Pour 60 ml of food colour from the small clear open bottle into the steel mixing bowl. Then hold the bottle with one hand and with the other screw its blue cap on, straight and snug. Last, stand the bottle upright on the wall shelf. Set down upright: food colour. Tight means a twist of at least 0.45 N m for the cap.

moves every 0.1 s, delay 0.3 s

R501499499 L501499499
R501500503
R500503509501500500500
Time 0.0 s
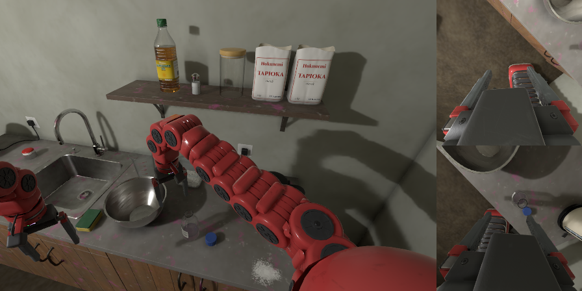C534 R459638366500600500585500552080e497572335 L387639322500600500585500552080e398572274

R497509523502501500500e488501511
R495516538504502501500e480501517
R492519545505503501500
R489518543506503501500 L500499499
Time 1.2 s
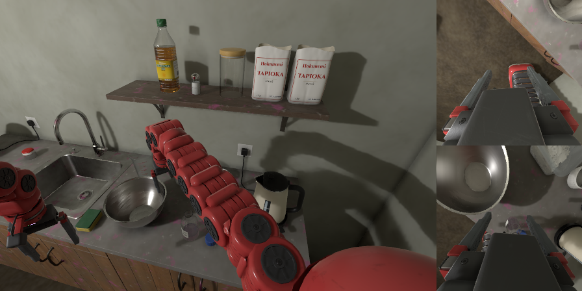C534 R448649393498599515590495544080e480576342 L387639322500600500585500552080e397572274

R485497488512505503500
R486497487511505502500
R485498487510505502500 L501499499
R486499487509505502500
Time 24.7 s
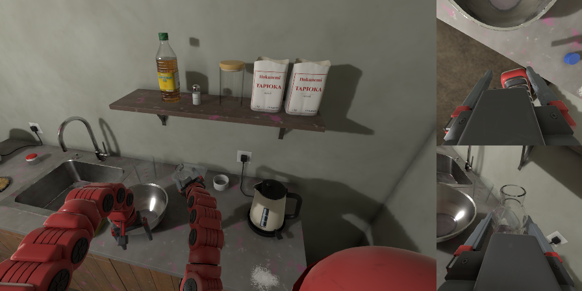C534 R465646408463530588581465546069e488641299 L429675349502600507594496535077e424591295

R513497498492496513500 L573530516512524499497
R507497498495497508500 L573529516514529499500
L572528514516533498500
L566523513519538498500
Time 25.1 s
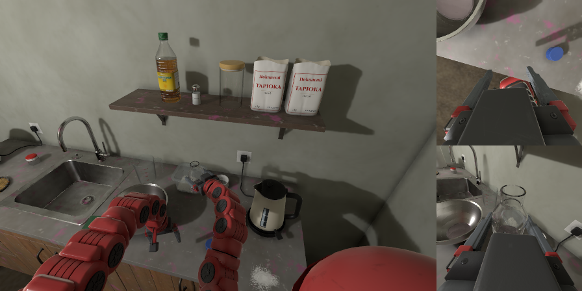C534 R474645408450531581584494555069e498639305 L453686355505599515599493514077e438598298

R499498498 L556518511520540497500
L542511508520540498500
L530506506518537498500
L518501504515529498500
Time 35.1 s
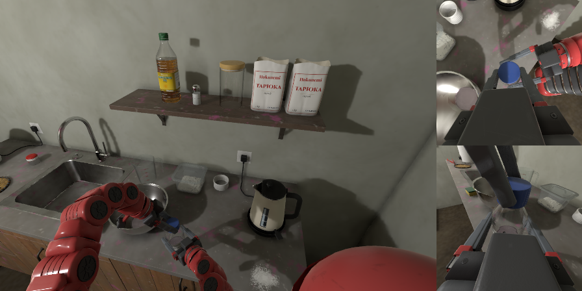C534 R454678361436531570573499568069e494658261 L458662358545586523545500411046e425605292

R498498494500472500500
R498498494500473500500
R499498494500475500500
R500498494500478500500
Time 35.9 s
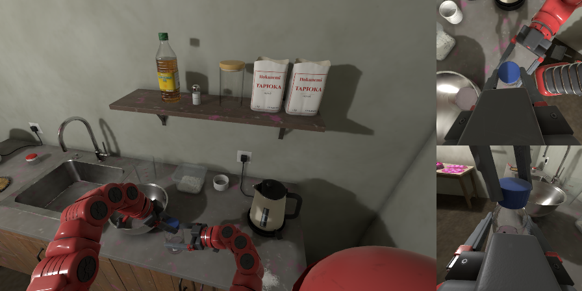C534 R452678358407531521522500598069e513662293 L458662357545586522545500410046e425605292

hold
L499499498499499500500
R500499499500502500500 L500499498494491499500
R500499500500505500500 L500499499488480498500
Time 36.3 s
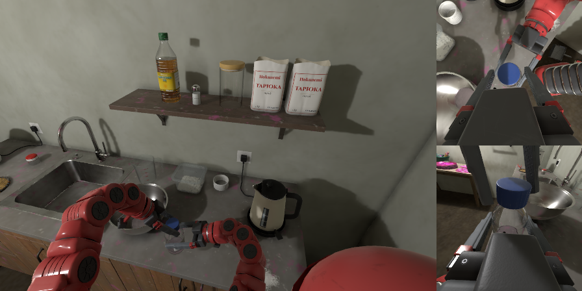C534 R452678358406531513513500599069e517661299 L459662357545586522545500410068e426605292

R500499500500509500500 L501498498481465496500
R500498500500512500500 L500498498476454495500
R500497501500514500500 L500497497473447495500
R501497502500515500500 L500498498473444495500
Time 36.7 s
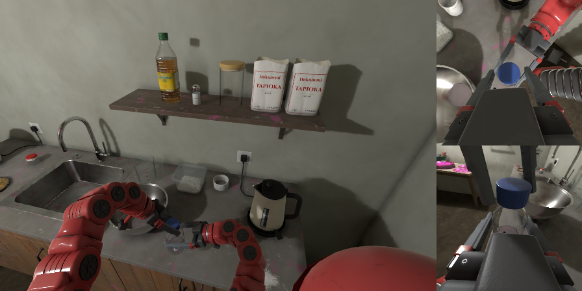C534 R452678358406531516516500599069e516661298 L459662357543588521556492418068e426604292

R500498502500515501500 L499498498473442496500
R501497502501514501500 L500499499474441497500
R501497502501514501500 L500499498476440498500
R501498502500515500500 L500499498477440498500
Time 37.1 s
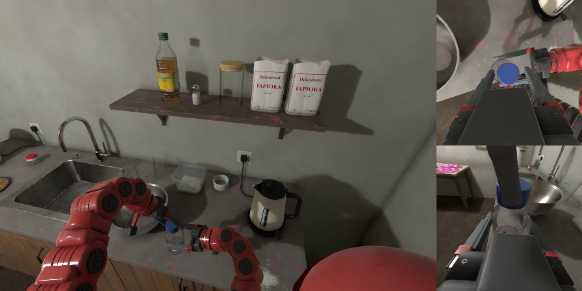C534 R452678358410532530532500595069e512663290 L458662357537591518590470469068e429602295

R501498502500515500500 L500499497479439499500
R501497502500515500500 L500499498480440499500
R501499501500514501500 L501499499482442500500e510487510
R502498501501514501500e485497477 L500499499484443501500
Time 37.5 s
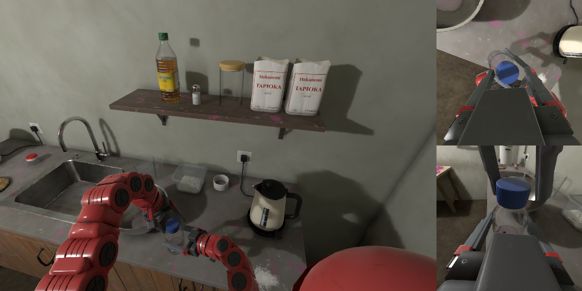C534 R453678360417531546549500587069e506663278 L458662357527595513581470551068e435600298

R502497502501514500500 L499499498485443501500
R502496502501514500500 L499498498486441502500
R502497501500514500500 L500500498487439502500
R503499500500515500500 L500500498488438504500
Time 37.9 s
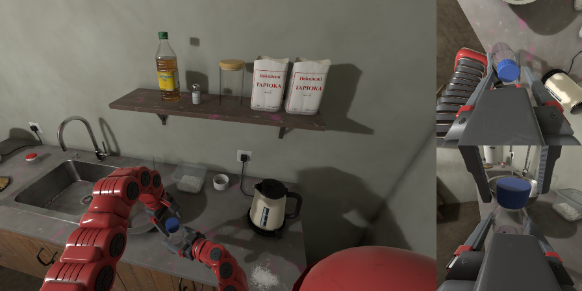C534 R453678360424531557560500580069e502662272 L458661357520598509538484591068e438597301

R503499500500515500500 L500500498489439504500e515490509
R502498500501514500500 L500499498491440505500e513486509
R501498500501513500500 L499499498493443505500e509480509
R501497501501512500500 L500499497494448505500e510480508
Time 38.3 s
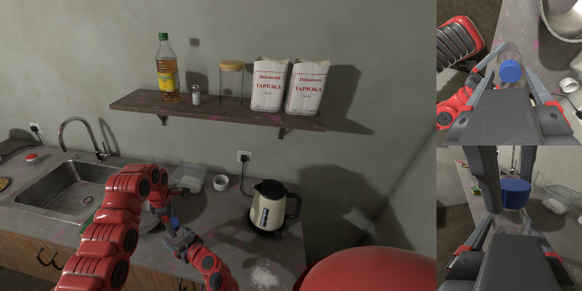C534 R454678361434531569572500569069e498660265 L458662357512599505470499595068e444597304

R500498500500510500500 L499498498496456505500e508478508
R501498499500508500500 L500499498497466504500e508476508
L499497499499477503500
R501497499500503500500 L500498498499487502500e505483505
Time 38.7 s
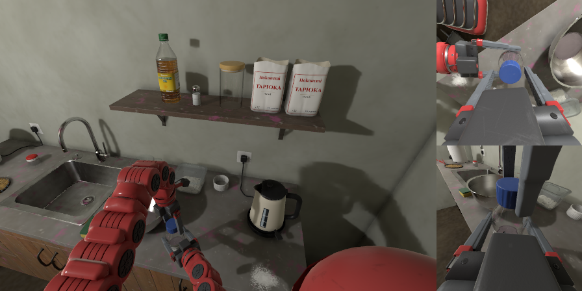C534 R454678362447531579583500556069e491656257 L458662357503600501415502553068e448590307

hold
hold
L501499497500500500500
hold
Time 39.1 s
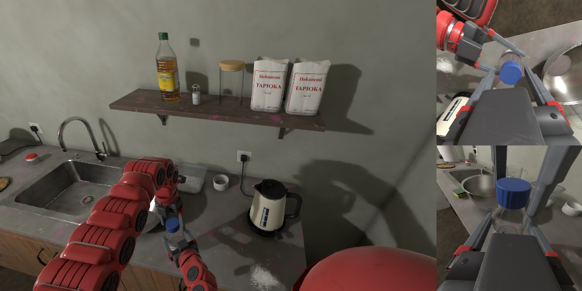C534 R455678362450531581585500552069e489654256 L458662357500600500406500534068e450584309

L500499498
L500499498500500500460
L500499498500500500460
L500499498500500500460
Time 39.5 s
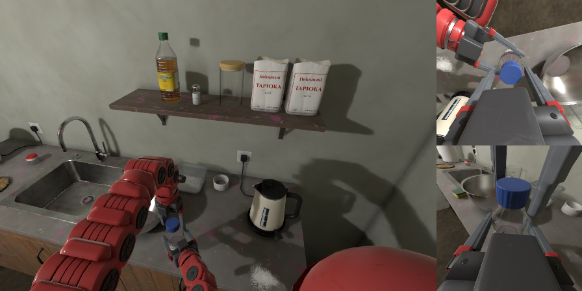C534 R454678362450531581585500552069e489654256 L458662357500600500406500534068e450583309

L500499498501500500460
L501499498500500500473
hold
L502499498500503499500
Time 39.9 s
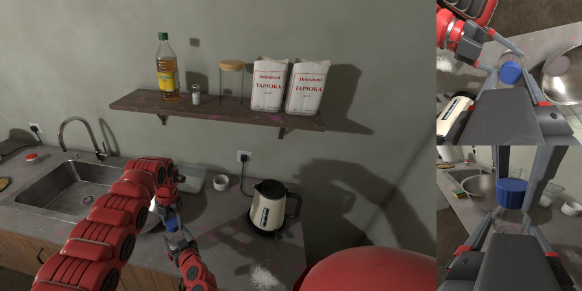C534 R455677362450531581585500552070e489654256 L457662357500600500406500533046e450583309

R499499499501498500500 L502499498500513499500
R498499498501495500500 L501499497500526499500
R498499498500492500500 L501499497500544500500
R497498497500490500500 L502499497500557500500
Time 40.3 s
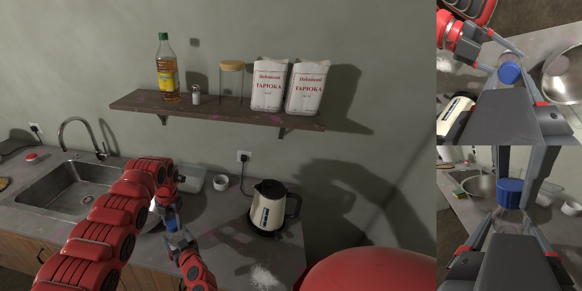C534 R455677362450531581585500552069e489654256 L457662357500600500406500535046e450583309

R498498498500489500500 L502499498500566499500
R497498498500489500500 L502499498500569499500
R497498498500488501500 L502499499500571499500
R497498498500488501500 L502499498500571499500
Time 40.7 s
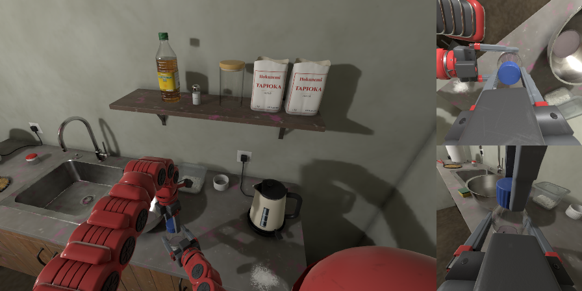C534 R454678361444531577581500559069e492657258 L457663357499600500434500575046e450585308

R497498498500488501500 L503498498500571499500
R498498497500488500500 L502498498500571499500
R498498497499488500500 L503498498500571499500
R498499497499488500500 L502499498500571499500
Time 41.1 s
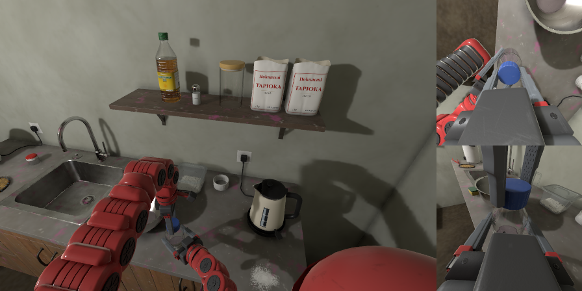C534 R454678361434531568572499570069e497660263 L457663357499600500509500600046e450586308

R498499497499488501500 L503499498500571499500
R498499497499488501500 L503499498500571499500
R498498497499488501500 L503498498500570499500
R498497497499488501500 L502497498500570498500
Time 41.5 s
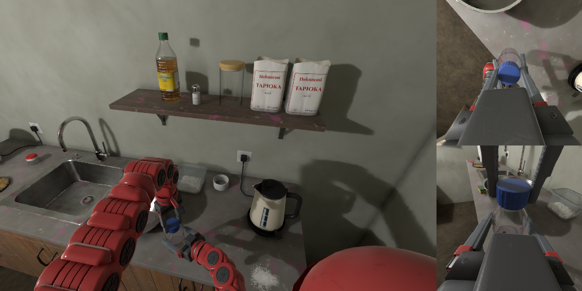C534 R453678360426531559562499579069e502662269 L457663357499600500578501562046e450586308

R498497497500489501500 L503497498500571498500
R498498497500489501500 L503498498500571498500
R498498497500489502500 L503498498500571498500
R498498497499488502500 L503498498499571498500
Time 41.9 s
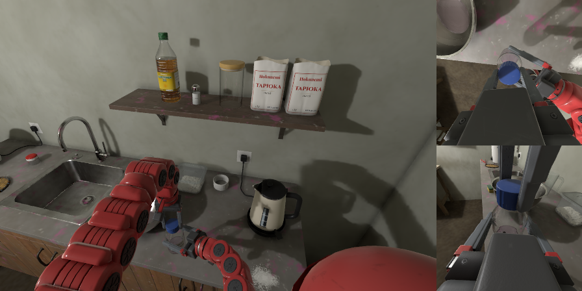C534 R453678360418532548550499586069e505663276 L457663357499600500599501487046e450585308

R498497497500488502500 L503498498499571498500
R499497497500488501500 L503498498499571499500
R498498496500488501500 L503498497499571499500
R498498496501488501500 L502498497499571499500
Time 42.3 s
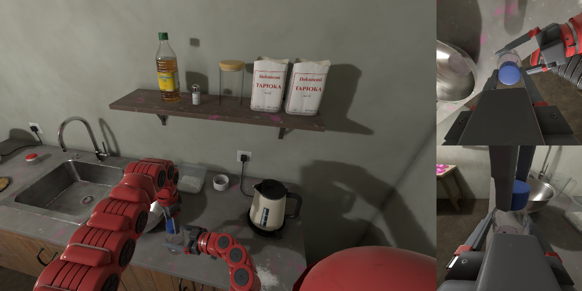C534 R453678359413532537539500592069e509663283 L457663357499600500559501419046e450586308

R499498497501488500500 L502498497500571499500
R499498496501488500500 L502498497500571499500
R499498496500488500500 L502498497500570499500
R500498497500489500500 L503498498500569499500
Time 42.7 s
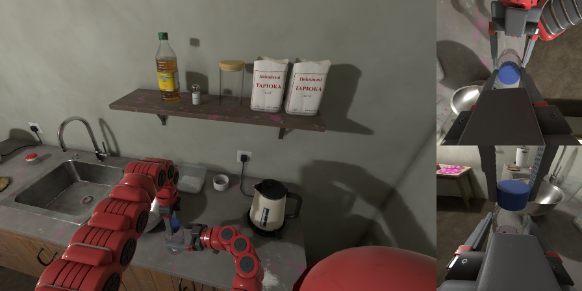C534 R452678358408531523524500597069e514663293 L457663357500600500472500404046e450586308

R500497497500490500500 L503498498500564499500
R500498496500491500500 L502499498500557499500
R499497497500493500500 L502498498500545499500
R499497497500493500500 L501497498501535499500
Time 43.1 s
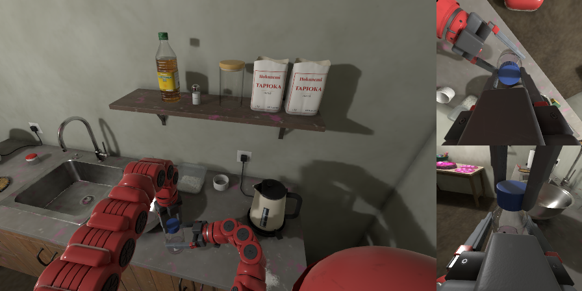C534 R452678358406531512512500599069e518662299 L457664357500600500417500444046e450586308

L501498498501523499500
hold
hold
hold
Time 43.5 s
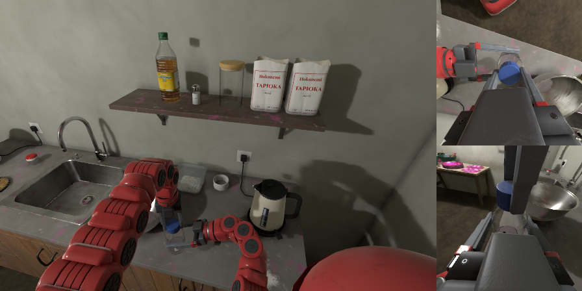C534 R452678357405531506507500600069e519661303 L458664357500600500401500489046e450586308

hold
R499498497500496500500
R499498497500494500500
R499498496500492500500
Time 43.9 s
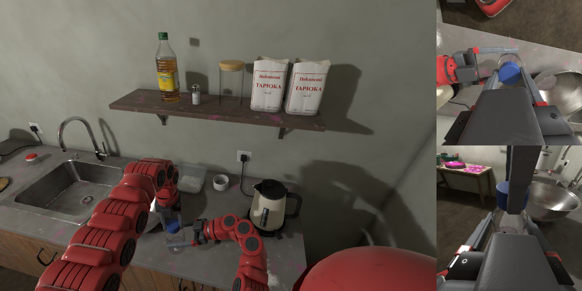C534 R452678357405531505506500600068e520660304 L458664357500600499400500495046e450586308

R500498497500491500500
R500498497500492500500
R500498497500493500490
R499498496
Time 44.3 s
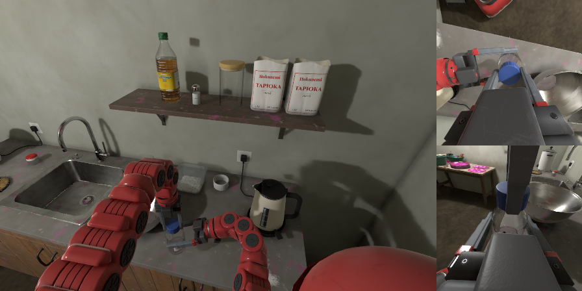C534 R452678357405531499499500600067e522659308 L457664357500600499400500495046e450586308

hold
hold
hold
hold
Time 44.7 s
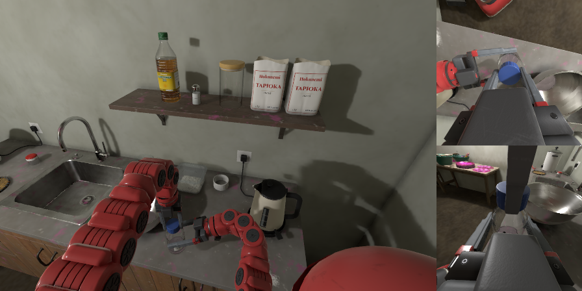C534 R452678357405531497496500600067e522658310 L457664357500600500400500494046e450586308

L501498498501504500522
hold
hold
L499499498500502499500
